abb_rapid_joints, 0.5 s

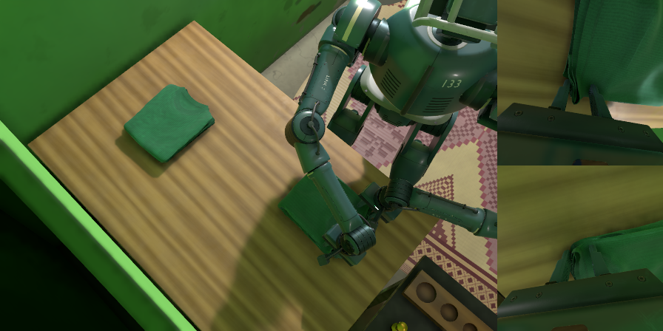R joints 82 -2 -105 58 -92 83 77, 502 6 17, -5 -17 -98, -26 -95 18, 35. L joints 65 32 -89 115 69 -79 67, 342 45 17, -4 -17 -98, -26 -95 17, 35. Torso joints 362. Base. Camera 916 -81 1304, -37 -18 -91, -48 87 3
T_ROB_R: MoveAbsJ [81.6,-1.7,-104.5,58.0,-91.7,83.4,76.6], vmax, fine, tool0;
T_ROB_R: g_MoveTo 34.5;
T_ROB_L: MoveAbsJ [64.7,31.8,-88.7,114.7,69.3,-78.8,67.1], vmax, fine, tool0;
T_ROB_L: g_MoveTo 34.8;
Set_torso [361.8];
Set_base [0.0,0.0,0.0];

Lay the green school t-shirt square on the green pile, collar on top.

T_ROB_R: MoveAbsJ [81.6,-2.6,-105.4,57.0,-91.7,85.0,76.4], vmax, fine, tool0;
T_ROB_R: g_MoveTo 25.7;
T_ROB_L: MoveAbsJ [63.6,32.5,-87.9,114.3,70.0,-76.6,65.8], vmax, fine, tool0;
T_ROB_L: g_MoveTo 25.9;
Set_base [0.1,0.2,0.0];
